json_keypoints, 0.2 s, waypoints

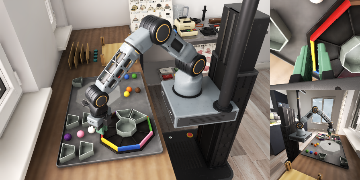R 519 223 82, 5 -4 -100, -60 -80 0, 14. Base. Camera 419 869 753, -7 -80 -59, -99 12 -5
{"arm": {"points": [512.7, 227.7, 202.2, 528.7, 236.6, 82.5, 508.4, 209.7, 82.5]}, "base": [0.0, 0.0, 0.000]}

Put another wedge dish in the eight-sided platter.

{"arm": {"points": [570.0, 240.2, 201.5, 590.6, 248.0, 82.3, 573.3, 219.1, 82.2]}}
